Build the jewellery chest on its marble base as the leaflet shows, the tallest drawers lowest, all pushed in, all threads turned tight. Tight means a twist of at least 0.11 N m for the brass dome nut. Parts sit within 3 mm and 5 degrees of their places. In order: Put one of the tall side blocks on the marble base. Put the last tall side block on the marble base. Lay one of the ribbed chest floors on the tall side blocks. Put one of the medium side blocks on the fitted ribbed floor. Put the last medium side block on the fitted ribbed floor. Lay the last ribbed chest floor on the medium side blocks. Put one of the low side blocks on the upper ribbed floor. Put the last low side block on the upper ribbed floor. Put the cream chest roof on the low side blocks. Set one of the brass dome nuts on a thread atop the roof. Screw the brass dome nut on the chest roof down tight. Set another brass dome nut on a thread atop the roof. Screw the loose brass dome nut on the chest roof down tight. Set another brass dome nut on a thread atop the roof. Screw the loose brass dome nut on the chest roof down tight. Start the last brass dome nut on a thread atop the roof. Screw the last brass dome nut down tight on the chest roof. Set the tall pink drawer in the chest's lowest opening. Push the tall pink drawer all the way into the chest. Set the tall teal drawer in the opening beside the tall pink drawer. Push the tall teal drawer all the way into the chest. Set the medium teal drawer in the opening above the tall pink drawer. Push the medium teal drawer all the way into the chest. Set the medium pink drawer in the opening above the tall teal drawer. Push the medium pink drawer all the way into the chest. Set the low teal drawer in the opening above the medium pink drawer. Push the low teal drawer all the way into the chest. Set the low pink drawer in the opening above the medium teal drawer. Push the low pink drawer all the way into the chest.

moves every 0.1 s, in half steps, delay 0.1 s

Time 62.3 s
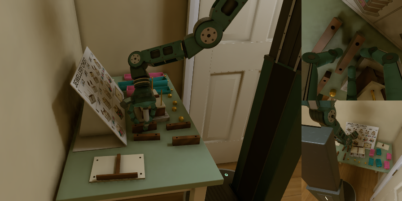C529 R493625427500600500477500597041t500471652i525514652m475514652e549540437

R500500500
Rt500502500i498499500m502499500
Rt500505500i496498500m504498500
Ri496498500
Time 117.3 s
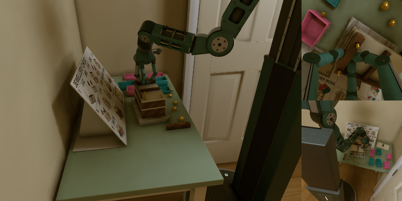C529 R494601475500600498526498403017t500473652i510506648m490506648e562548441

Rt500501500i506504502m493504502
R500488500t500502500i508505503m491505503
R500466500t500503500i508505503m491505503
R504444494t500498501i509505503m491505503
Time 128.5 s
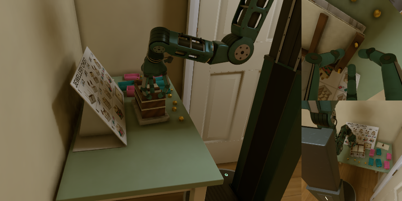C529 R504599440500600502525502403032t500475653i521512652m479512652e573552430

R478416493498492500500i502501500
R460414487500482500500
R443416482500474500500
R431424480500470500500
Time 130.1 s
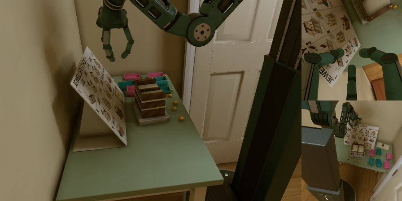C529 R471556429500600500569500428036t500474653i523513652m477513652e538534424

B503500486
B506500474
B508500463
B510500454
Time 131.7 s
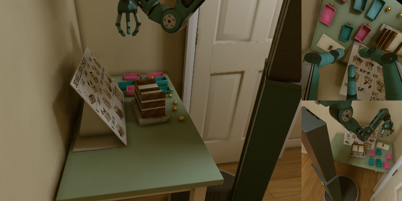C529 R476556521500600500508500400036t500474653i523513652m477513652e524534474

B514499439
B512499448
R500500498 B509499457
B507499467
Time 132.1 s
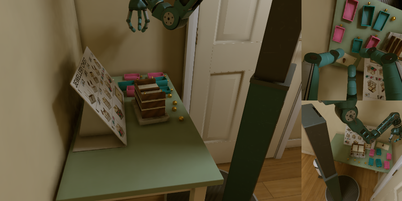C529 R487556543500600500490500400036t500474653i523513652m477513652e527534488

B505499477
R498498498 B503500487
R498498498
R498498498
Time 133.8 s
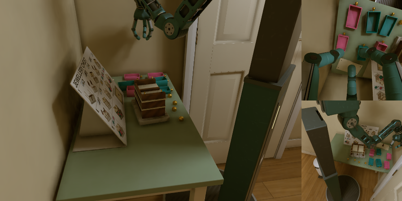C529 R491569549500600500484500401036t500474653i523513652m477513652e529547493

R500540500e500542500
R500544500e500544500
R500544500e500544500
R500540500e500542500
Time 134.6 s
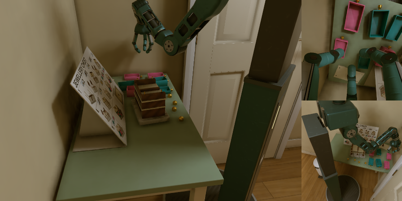C529 R491587549500600500484500401036t500474653i523513652m477513652e529565493

R500540500e500540500
R500542500e500542500
R500542500e500542500
R500540500e500540500
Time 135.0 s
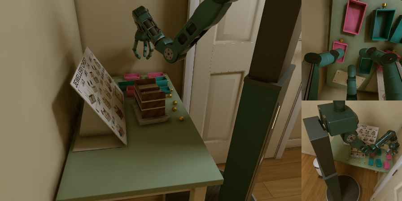C529 R491596549500600500484500401036t500474653i523513652m477513652e529574493

R500538500e500540500
R500538500e500540502
R500534500e498540502
R500524500e496534504
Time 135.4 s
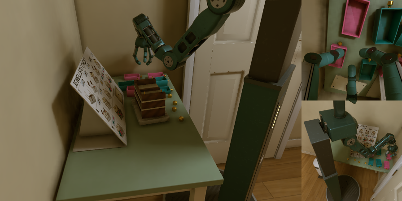C529 R491605549500600500484500401036t500474653i523513652m477513652e528582493

R500514500
hold
hold
hold
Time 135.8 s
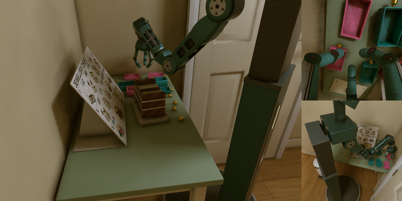C529 R491608549500600500484500401036t500474653i523513652m477513652e528587493

hold
R484486495500496500500
R462472491500490500500
R431478482500482500500
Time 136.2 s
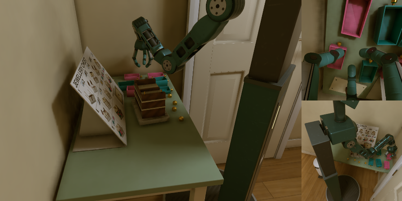C529 R489606548499600500487500401036t500474653i523513652m477513652e527586493

R409496475500476500500
R397508472500470500500
R393512472500466500500
R391514470500464500500
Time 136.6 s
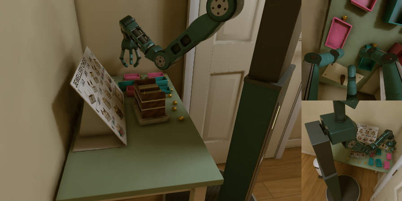C529 R469605543500600500506500400036t500474653i523513652m477513652e518580492

R393516468500464502500
R393518466500464502500
R397520466500466502500
R405526467502470502500
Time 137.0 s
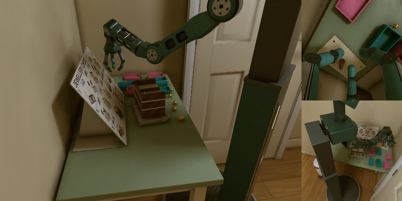C529 R446609536501600499532499405036t500474653i523513652m477513652e508572490

R419532469502474502500
R443536478500482502500
R470534489500492502500
R490522498
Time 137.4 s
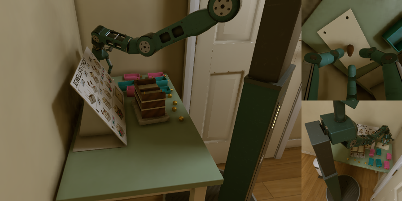C529 R431616531501600500546499411036t500474653i523513652m477513652e499562488

hold
R500500502
hold
R500504500
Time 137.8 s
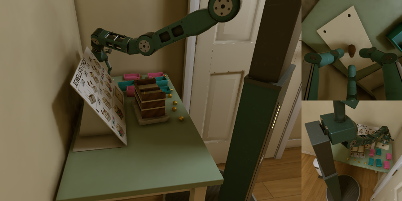C529 R431617531500600500547500412036t500474653i523513652m477513652e499562487

R500522500
R502542500
R500548502
R500540502
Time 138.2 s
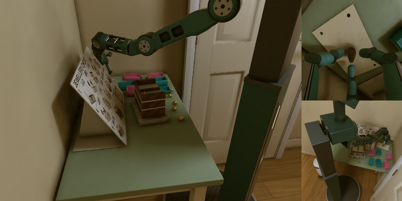C529 R431623531500600500547500412036t500474653i523513652m477513652e499562487

R500522500
hold
hold
R500500500t500503500i498499500m502499500
Rt500506500i496498500m504498500
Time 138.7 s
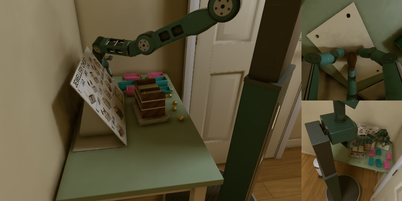C529 R431627531500600500547500412036t500474653i523513652m477513652e498561488

Rm504498500
Rt500506500i496498500m504497500
Rt500506500i496498500m504497500
Rt500506500i496498500m504497500
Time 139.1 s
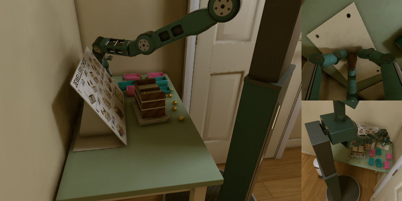C529 R431627531500600500547500412026t500480653i519511652m481511653e498561488

Rt500506500i496498500m505497500
Rt500501500i496498500m501500500
Rt500508496i491495496m509495495
Rt500520488i476486484m525486483
Rt500531479i465480470m537479469
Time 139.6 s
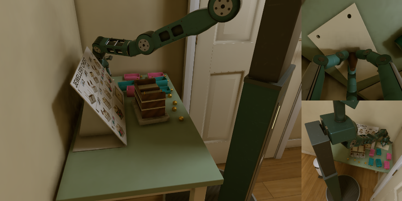C529 R431627531500600500547500412018t500484653i516509653m484509653e498561488

Rt500532477i463478466m539478465
R500496500t500531478m538478466
R500482500
R500470500t500530479
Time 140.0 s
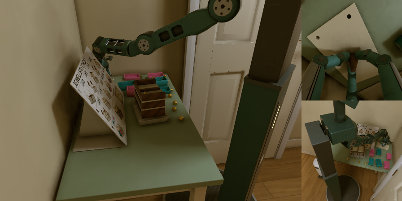C529 R431627531500600500547500412014t500487651i514508651m485508652e498561488

R500466500
R502470500
R500482500
hold
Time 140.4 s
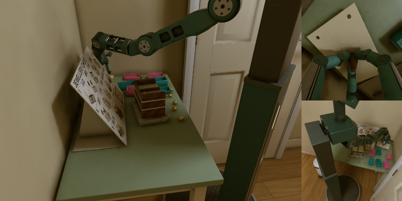C529 R431621531500600500547500412014t500487651i514508651m485508652e499562487

hold
hold
R500492500
R500482500e502486500
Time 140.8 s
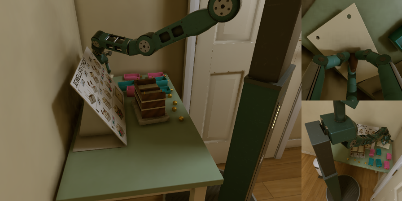C529 R431620531500600500547500412014t500487651i514508651m485508652e499562487

R500470500e502470500
R500458500e502462500
R502450500e502462500
R502454500e502462500
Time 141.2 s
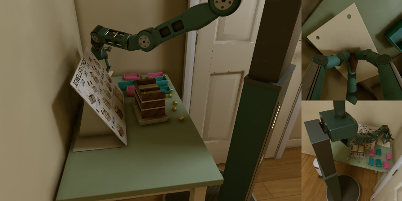C529 R431613531500600500547500412014t500487651i514508651m485508652e499557487

R500458500e500460500
R500460500e500460500
R500462500e500460500
R500460500e500460500
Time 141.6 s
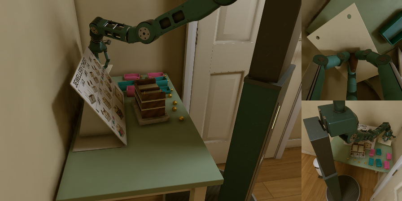C529 R431604531500600500547500412014t500487651i514508651m485508652e499548487

R500462500e500462500
R500462500e500464500
R500464500e502464500
R500464500e502462500
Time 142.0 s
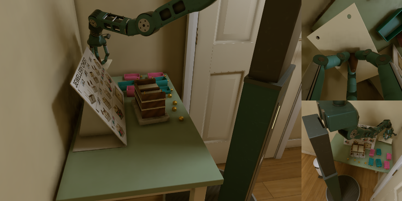C529 R431596531500600500547500412014t500487651i514508651m485508652e499540487

R500464500t500530480i462480467e502462500
R500462500i462480467e502462500
R500462500i462480467e500462500
R500462500i462480466e500462500
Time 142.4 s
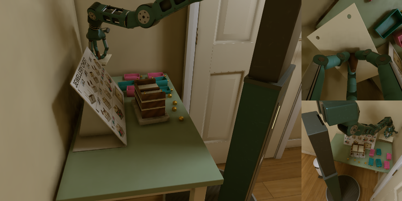C529 R431588531500600500547500412014t500487651i514508651m485508652e499532487

R500462500i462480466e502462500
R500462500i462480466m539479466e502462500
R500466500i462480466m539479466e502462500
R500478500i462480466m539479466e502466500
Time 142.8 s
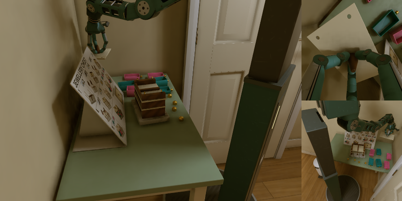C529 R431580531500600500547500412014t500487651i514508651m485508652e499524487

R500490500i462480466m539479466e504480500
Ri462480466m539479466
Ri462480466m539479466
Ri462480466m539479466
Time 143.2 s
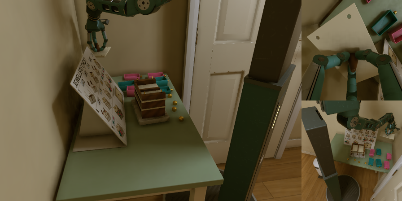C529 R431578531500600500547500412014t500487651i514508651m485508652e499519487

Ri462480466m539479466
R500494500i462480466m539479466
R502472498i462480466m539479465
R504448494t500529480i462480466m539479465
R515426484500498500500i462480466m539479465
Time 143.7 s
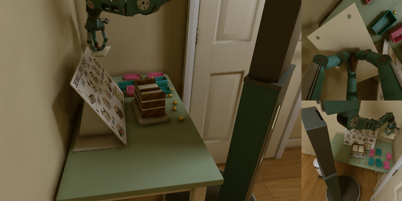C529 R431576531500600500547500412014t500487651i514508651m485508652e499520487

R525414473500496500500i462480466m539479466
R537424457500494500500i462480466m539479466
R548444446498494500500i462480466m539479466
R558470434498492498500i462480466m539479466
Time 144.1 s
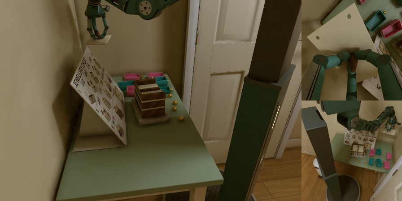C529 R435560525499600501549501413014t500487651i514508651m485508652e501525485

R565488426498490498500i462480466m539479466
R571504420498490498500i462480466m539479466
R575514418498492498500i462480466m539479466
R577524421500492498500i462480466m539479466
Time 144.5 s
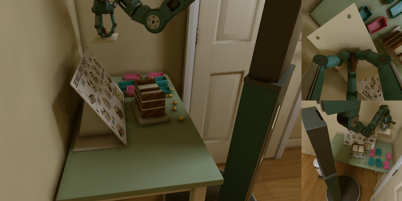C529 R449556510499600500554500416014t500487651i514508651m485508652e509537477

R575528422500490498500i462481466m539479466
R575530424498490496500i461481466m539479466
R575532426498490496500i461481466m539479466
R577534427498492498500i461481466m539479466
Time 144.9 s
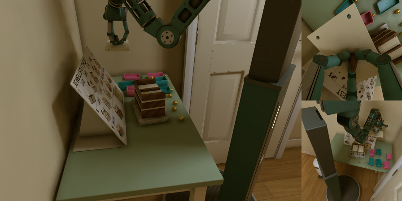C529 R465561494499600500560500420014t500487651i514508651m485508652e521549468

R577534427498492498500t500529481i461481466m539479466
R577536427498492498500i461481466m539479466
R574540428498492498500i461481466m539479466
R570546430500492498500i461481466m539479466
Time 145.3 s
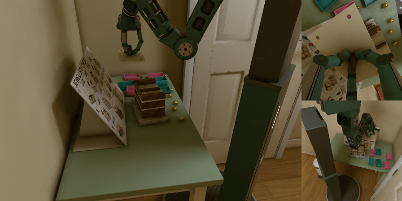C529 R481569478500600499565499424014t500487651i514508651m485508652e538558460

R564554434500492500500i461481466m539479466
R554562444498494500500i461481465m539479465
R543566457i461481465m539479465
R527558475498498498500i461481466m539479466
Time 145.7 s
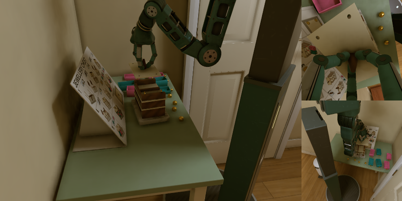C529 R494580464500600499569499427014t500487651i514508651m485508652e558563455

R512542488i461481466m539479466
R502522496i461481465m539479465
Ri461481465m539479465
Ri461481465m539480465
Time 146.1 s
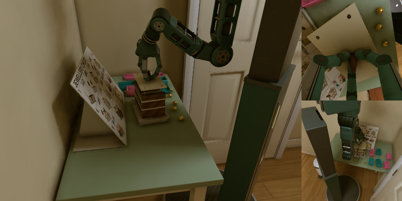C529 R498589460501600499569498428014t500487651i514508651m485508652e567563456

R500500500i461481465m539480465
Ri461481465m539480465
R500502500500500502500i461481465m539480465
R500506500i461481465m539480465
R500508500i461481465m539480465
